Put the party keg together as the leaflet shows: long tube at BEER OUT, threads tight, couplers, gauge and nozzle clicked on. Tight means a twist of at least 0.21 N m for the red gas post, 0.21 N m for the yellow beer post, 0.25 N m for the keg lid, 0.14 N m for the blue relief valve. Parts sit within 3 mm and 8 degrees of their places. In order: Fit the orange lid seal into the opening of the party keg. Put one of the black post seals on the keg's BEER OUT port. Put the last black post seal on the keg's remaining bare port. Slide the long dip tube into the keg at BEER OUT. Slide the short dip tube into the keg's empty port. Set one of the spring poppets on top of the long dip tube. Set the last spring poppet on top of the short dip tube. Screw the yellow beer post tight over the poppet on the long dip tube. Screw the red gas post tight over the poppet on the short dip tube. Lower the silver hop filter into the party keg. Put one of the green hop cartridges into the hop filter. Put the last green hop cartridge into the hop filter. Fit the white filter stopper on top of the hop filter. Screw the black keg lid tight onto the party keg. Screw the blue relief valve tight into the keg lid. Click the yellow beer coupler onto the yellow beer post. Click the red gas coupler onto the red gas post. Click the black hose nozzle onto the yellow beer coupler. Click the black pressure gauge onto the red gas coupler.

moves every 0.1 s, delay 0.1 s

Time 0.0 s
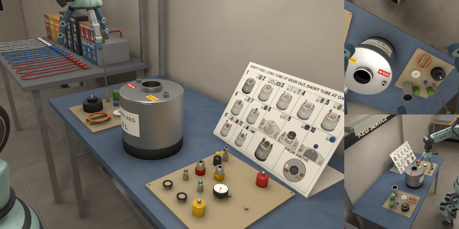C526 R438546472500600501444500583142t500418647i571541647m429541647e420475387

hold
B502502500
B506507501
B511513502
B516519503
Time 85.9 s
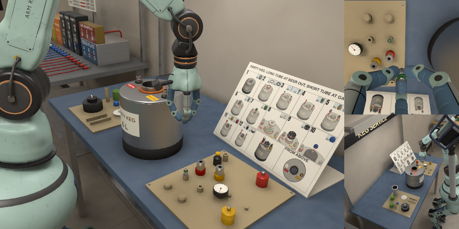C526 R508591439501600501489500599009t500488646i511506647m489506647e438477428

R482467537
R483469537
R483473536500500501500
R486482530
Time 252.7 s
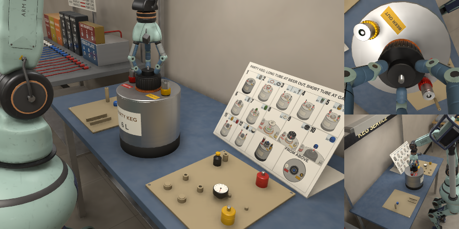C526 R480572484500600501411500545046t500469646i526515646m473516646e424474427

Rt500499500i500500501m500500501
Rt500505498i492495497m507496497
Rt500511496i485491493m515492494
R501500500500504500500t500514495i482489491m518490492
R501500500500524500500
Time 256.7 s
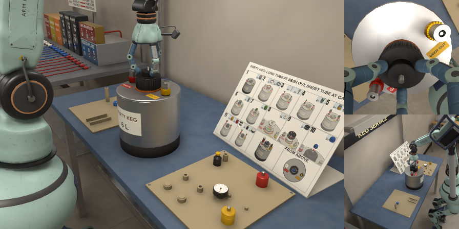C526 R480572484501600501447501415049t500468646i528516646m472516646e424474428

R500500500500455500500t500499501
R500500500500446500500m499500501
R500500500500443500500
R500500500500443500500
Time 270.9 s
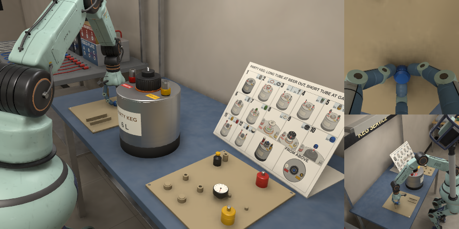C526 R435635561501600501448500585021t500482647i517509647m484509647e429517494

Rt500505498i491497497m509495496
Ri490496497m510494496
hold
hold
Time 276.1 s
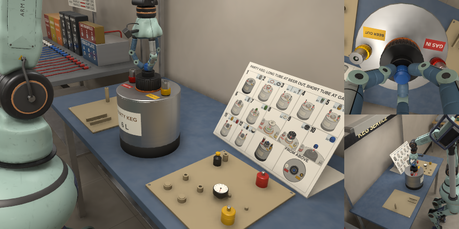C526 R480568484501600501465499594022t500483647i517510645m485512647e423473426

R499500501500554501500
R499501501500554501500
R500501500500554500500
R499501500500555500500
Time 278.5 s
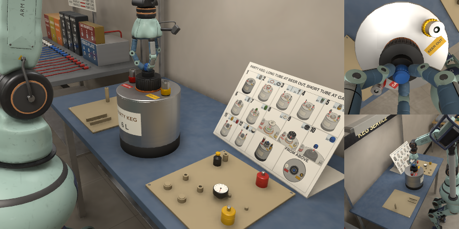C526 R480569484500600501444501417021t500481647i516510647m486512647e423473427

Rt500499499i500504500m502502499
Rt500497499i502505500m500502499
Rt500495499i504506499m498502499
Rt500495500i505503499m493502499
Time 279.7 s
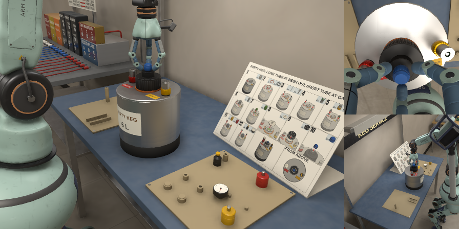C526 R480569484500600501510501400035t500475646i522513647m478513646e423473427

R500500500501443500500
R500499500501443500500
R500499500500443499500
R500500500500442499500
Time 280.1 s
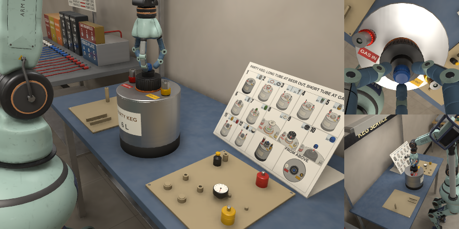C526 R480568484500600501582500443035t500475646i522513647m478513646e423473427

R500500500500443500500
R500500500500442500500
R500500500500443500500
R500500500500443500500
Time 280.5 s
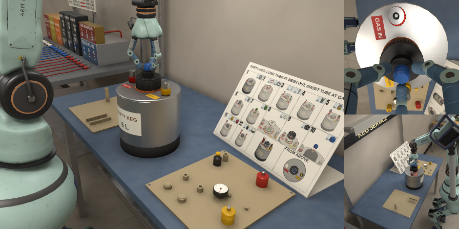C526 R480568484501600501596499527035t500475646i522513647m478513646e423473426

R500500500500442500500
R500500500500442500500
R500500500500442500500
R500500500500442500500
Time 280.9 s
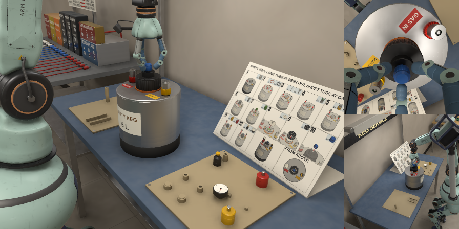C526 R480568484500600501541499591035t500475646i522513647m478513646e423473426

R500500500500443500500
R500500500500442500500
R500500500500442499500
R500500500500443499500
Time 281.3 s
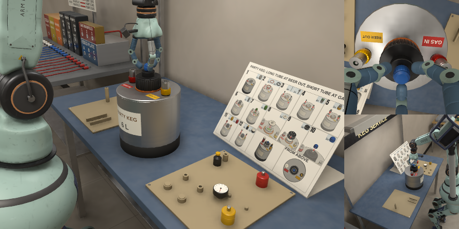C526 R480568484500600501456499590035t500475646i522513647m478513646e423473427

R500500500500447500500
R500500500500466500500
R500500500500488500500
hold
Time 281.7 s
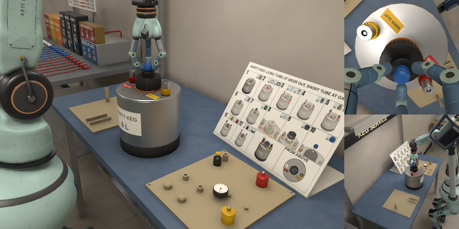C526 R480568484500600501412500547035t500475646i522513647m478513646e423473427

hold
Rt500505500i495497500m504498500
Rt500503500i498499500m501499500
R500500501t500504499i494496498m506497498
Rt500504500i496497500m504498500
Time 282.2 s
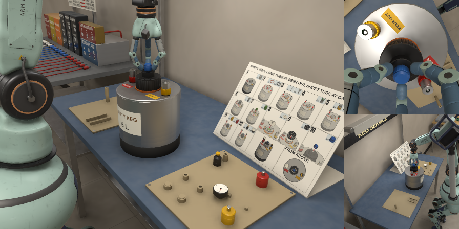C526 R480568484500600501412500547029t500478646i520511647m480511646e423473427

Ri496498500
Rt500503501i500500501m502499501
Rt500501500i499499500m500499500
Rt500504498i493496497m506497497
Rt500508496i488493494m510494495
Rt500507497i490495495m509495496
R500500500500504500500m508495496
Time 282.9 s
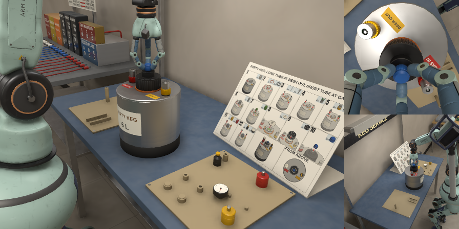C526 R480568484500600501412500547021t500482646i516509646m484509646e423473427

R500500500500524500500i492495496
R500500500500546500500
R500500500500555500500t500507497i491494495
R500500500500557500500t500508496i489494494m509494495
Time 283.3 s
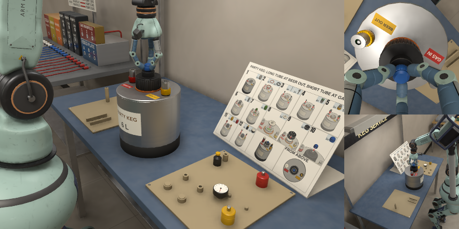C526 R480568484501600501434500575020t500482646i515509646m485510646e423473427

R500500500500557500500t500509495i488493493m511493494
R500500500500556501500
R500500500500557501500i488493494
R500500500500557500500
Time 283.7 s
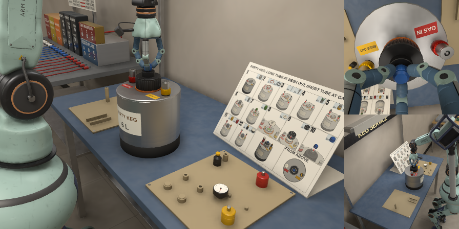C526 R480569485500600501514499599020t500482646i515508646m485509645e423473427

R500499500500558500500
R500499500500557500500
R500500500500558500500
R499500500500557500500
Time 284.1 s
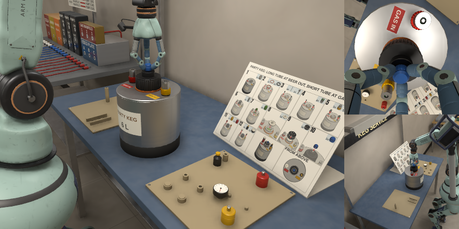C526 R480569484501600501585499553020t500482645i515508646m485509645e423473427

R499500500500557501500
R499500500500557501500t500509496m510492494
R499499500500558500500
R499499500500557500500
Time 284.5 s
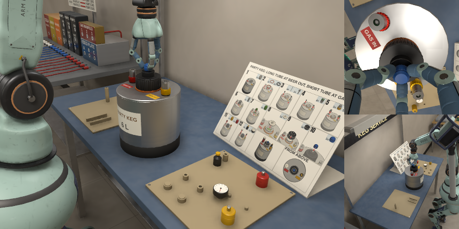C526 R480569484500600501595500470020t500482645i515509646m485510645e423473427

R499500500500557500500
R500500501500557500500
R500499501500557500500
R500500501500557500500
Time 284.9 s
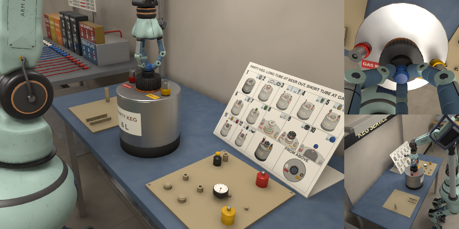C526 R480569484501600501538500408020t500482645i515509646m485509645e423473427

R500500501500557500500
R500499501500552500500
R500500501500534500500
hold
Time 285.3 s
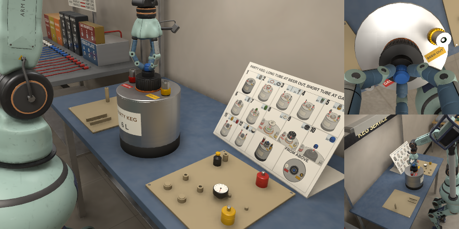C526 R480569484501600500457501410020t500482645i515509646m485509645e423473427

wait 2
Rt500504498i494496497m505495497
Rt500499500i499500500m501500500
Rt500498500i502501500m498501500
Rt500496500i503502500m497502500
R500500500i503502500m497501500
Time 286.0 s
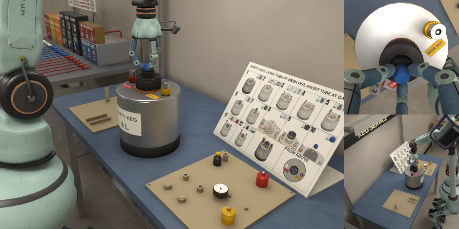C526 R480569484501600500448501415023t500480646i516510646m484510646e423473427

R500500500t500498500i502501500
Rt500499500i503501500m498501500
Rt500498501i503501500m498501501
R500500500500487500500m498501501
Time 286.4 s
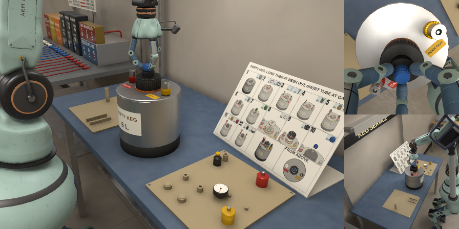C526 R480569484501600501448501415029t500477646i520512646m481512646e423473427

R500500500500464500500t500498501m498501501
R500500500500449500500
R500500500500444500500t500499500
R500500500500443500500m499500500
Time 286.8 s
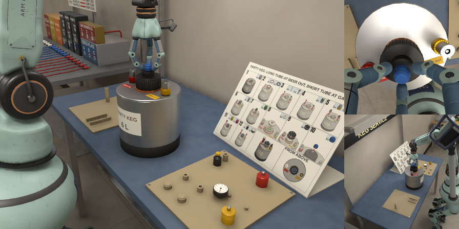C526 R480569484501600500503500400033t500475647i522512646m479513647e423473427

R500500500500443500500
R500500500500443500500
R500500500501444500500
R500500500501443500500
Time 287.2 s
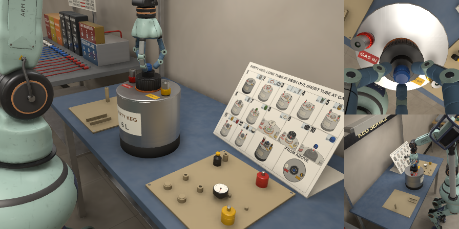C526 R480569484501600501578500437034t500475646i522512646m478513647e423473427

R500500500500443500500
R500500500500443500500
R500500500500443500500
R500500500500443500500
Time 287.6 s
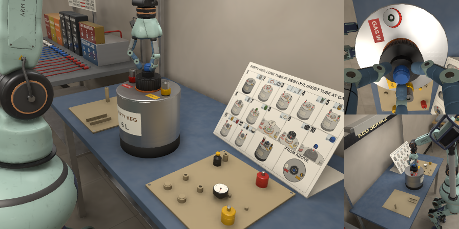C526 R480569485500600501598499518034t500475646i522512646m478513647e423473427

R500500500500442500500
R500500500500443500500
R500500500500442499500
R500500500500443499500
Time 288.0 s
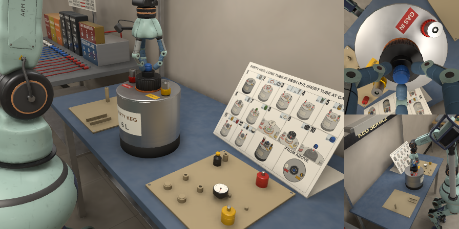C526 R480569484500600501550499587034t500475646i522512646m478513647e423473427

R500500500500442500500
R500500500500442500500
R500500500500444500500
R500500500500444500500
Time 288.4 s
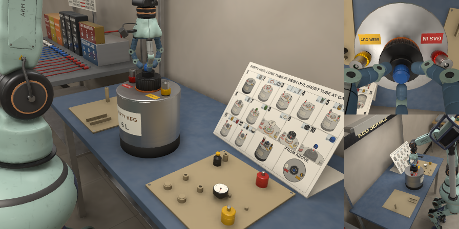C526 R480569484500600501465499594034t500475646i522512646m478513647e423473427

R500500500500443500500
R500500500500455500500
R500500500500478499500
hold
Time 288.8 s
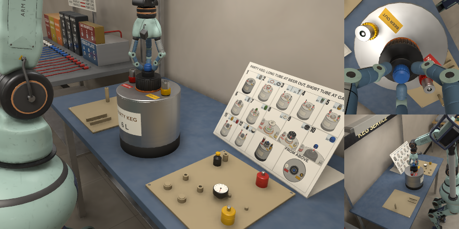C526 R480569484500600500412500548034t500475646i522512646m478513647e423473427

R500500500500499500500
hold
hold
Rt500511500i491495500m509495500
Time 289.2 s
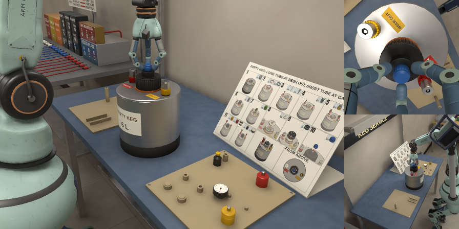C526 R480569484501600501411500546034t500475646i522512646m478513647e423473427

Rt500503499i496498499m504498498
Rt500503500i497499500m504498500
Rm504497500
Rt500499501m503498501
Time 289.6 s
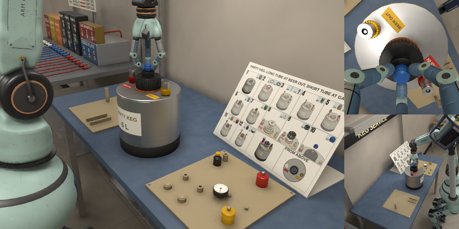C526 R480569484501600501411500546025t500479646i518510646m483510646e423473427

Rt500499500m502499500
Rt500503498i496497498m504498497
Rt500507497i492495496m508495495
Rt500510496i488493494m512493493
Rt500506498i492495496m509495496
R500500499500513500500
R500500499500536500500
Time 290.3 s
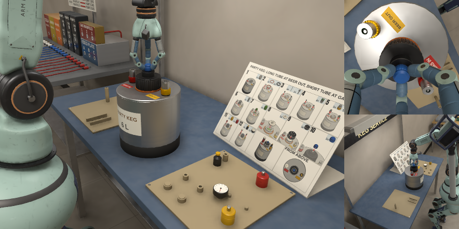C526 R480569485501600501411500546020t500482645i516510646m485509646e423473427

R500500500500552500500
R500500500500556500500t500507498i491495496m510493495
R500500499500557501500t500508497i489494495m511492494
R500500499500558501500t500509496i488494494m512492493
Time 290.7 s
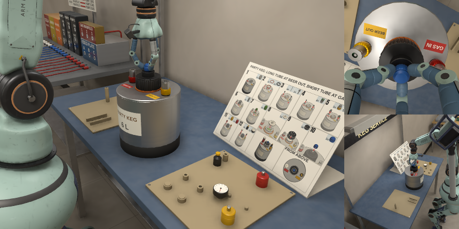C526 R480569485501600501460500592020t500481646i516509646m486509646e423473427

R499500500500558500500
R499500500500557500500
R499500500500558500500
R499500500500557501500
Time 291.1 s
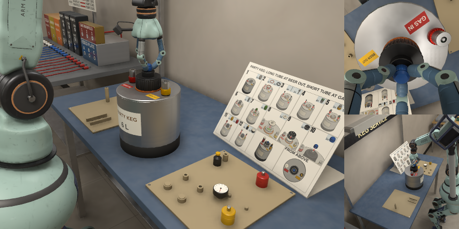C526 R480569484501600501545499589019t500482646i515510646m485509646e423473427

R499500500500557501500
R500500500500558500500
R499500501500558500500
R499500501500557500500
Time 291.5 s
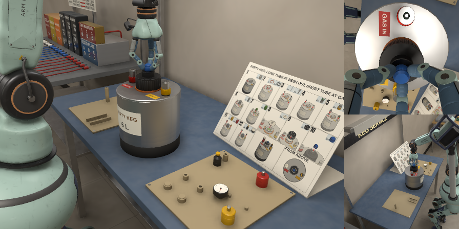C526 R480569484501600501599499513019t500482646i515510646m486509646e423473427

R500500501500557500500
R500500501500557500500
R500500501500558500500
R500500501500557500500
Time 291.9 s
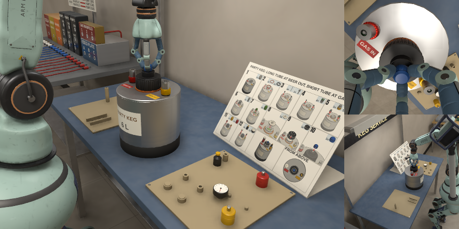C526 R480569484500600500581500442019t500482645i515510645m485509646e423473427

R500500501500556500500
R500500501500557500500
R500500501500557500500
R500500500500558500500
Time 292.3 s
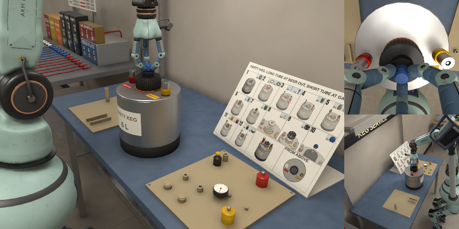C526 R480569484500600501509501400019t500482645i515510646m485510646e423473427

R500500500500544500500m511490493
R500500500500521500500
Rt500507497i490495496m509492495
Rt500505498i493496497m507494496
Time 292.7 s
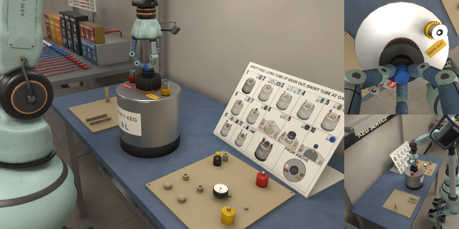C526 R480569484500600501448501414019t500482646i515510645m485509646e423473427

hold
Rt500503499i496498498m504497498
R501500501t500501500i499500500m501500500
Rt500498500i502501500m498501500
R500500500t500496500i503502500m497501500
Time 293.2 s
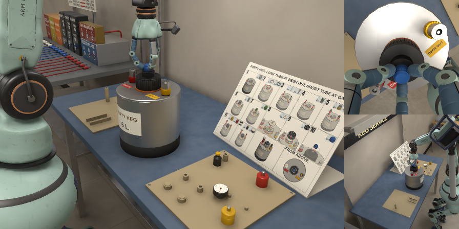C526 R480569484500600501448501414022t500481646i516511646m484510646e423473427

R500500500t500495500i504501500m497501500
Rt500497500i503501500m497501500
Rt500498500m497502500
Ri502501500m497501500
R500500500500487500500t500498500
